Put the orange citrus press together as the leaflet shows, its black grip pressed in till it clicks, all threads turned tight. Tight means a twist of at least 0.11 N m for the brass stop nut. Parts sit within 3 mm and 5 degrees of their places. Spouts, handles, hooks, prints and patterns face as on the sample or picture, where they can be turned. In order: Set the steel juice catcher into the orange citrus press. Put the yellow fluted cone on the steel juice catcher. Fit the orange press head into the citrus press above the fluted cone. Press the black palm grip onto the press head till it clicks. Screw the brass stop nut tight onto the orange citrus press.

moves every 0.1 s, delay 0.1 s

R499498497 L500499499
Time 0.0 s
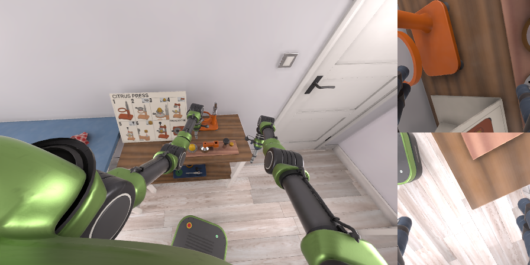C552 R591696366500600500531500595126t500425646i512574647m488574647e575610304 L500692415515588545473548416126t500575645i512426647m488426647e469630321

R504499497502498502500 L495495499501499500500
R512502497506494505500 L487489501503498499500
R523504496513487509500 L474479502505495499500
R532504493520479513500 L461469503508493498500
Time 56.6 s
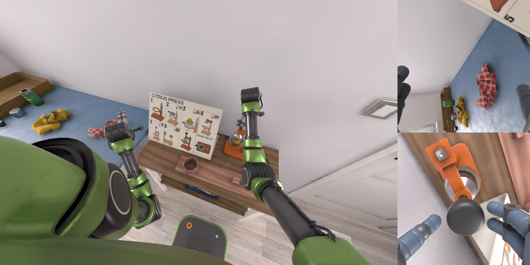C552 R567644389498600499435498424056t500463645i512536646m488536647e556624297 L397639379462534586514594469126t500575645i512426647m488426647e445654272

R514480463500499500500
R519492450
R522509443500498500500
R522526443 L501499498
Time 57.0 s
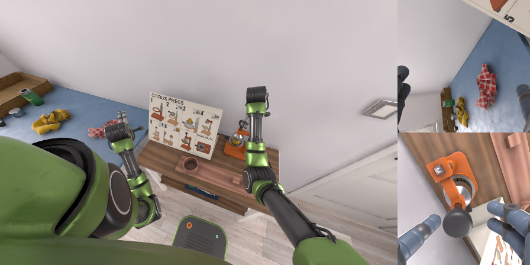C552 R570638380498600500436498423056t500463645i512536646m488536647e558628293 L397639378462534586514594469126t500575645i512426647m488426647e445654272

R520539447500498499500
R518547452
R517552456500498499500
R516553457
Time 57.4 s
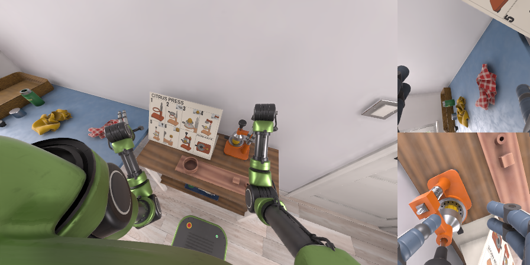C552 R576649364498600500437499422056t500463645i512536646m488536647e560640278 L397639379462534586514594469126t500575645i512426647m488426647e445654273

R516554458500498500500
R516554457
R516554458500498500500
R516554457
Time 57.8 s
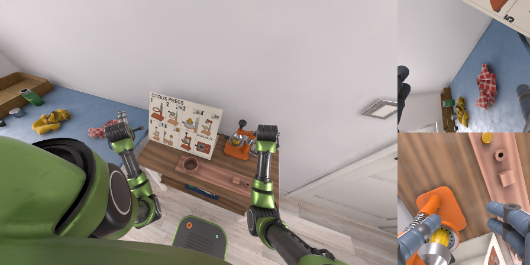C552 R582666350499600500439499421056t500463645i512536646m488536647e560649260 L397639379462534586514594469126t500575645i512426647m488426647e445654272

R516554458500498499500
R516554458
R516554458500498499500
R516555458
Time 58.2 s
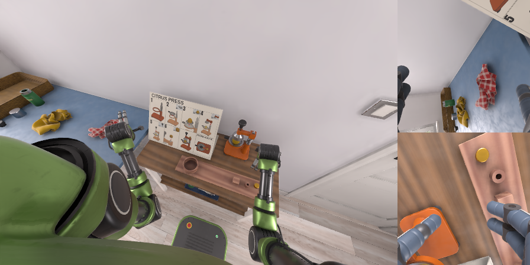C552 R587683338499600500440499420056t500463645i512536646m488536647e558653243 L397639379462534586514594469126t500575645i512426647m488426647e445654273

R515554458501498499500
R514553461
R513550465
R510541473
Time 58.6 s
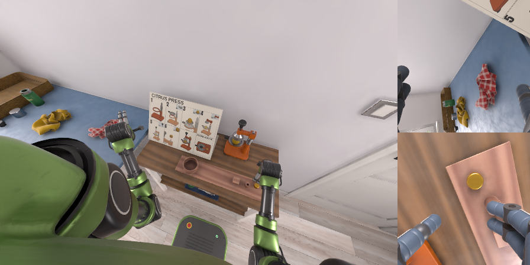C552 R592701325500600500442500419056t500463645i512536646m488536647e555655228 L397639379462534586514594469126t500575645i512426647m488426647e445654273

R507531481
R504518489
hold
hold
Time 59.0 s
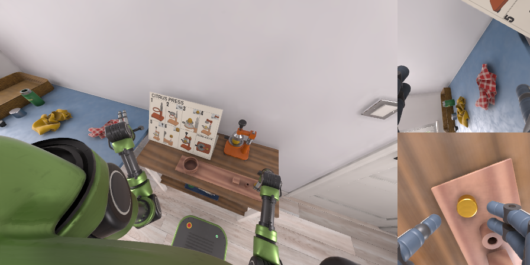C552 R594712318500600501442501419056t500463645i512536646m488536647e553654223 L397639379462534586514594469126t500575645i512426647m488426647e445654273

hold
hold
R499506499499499500500t500505500i500495500m500495500
R499513498
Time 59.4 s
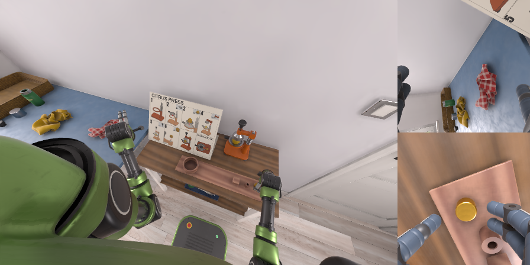C552 R594713318500600501442501418055t500464645i512536646m488536647e553654222 L397639379462534586514594469126t500575645i512426647m488426647e445654273

R499518498m500495500
R499519498t500504500i500495500m500495500
R500513499i500498500m500497500
R500507499i500497500m500497500
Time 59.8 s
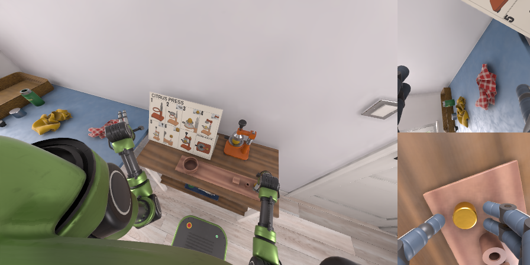C552 R594718317500600500443500418045t500469645i512531646m488531647e553654223 L397639379462534586514594469126t500575645i512426647m488426647e445654273

Rt500503500i500498500m500497500
Rt500499500i500500501m500499500
Rt500500501i500499500
hold
Rt500504501i500494500m500495500
Rt500505500
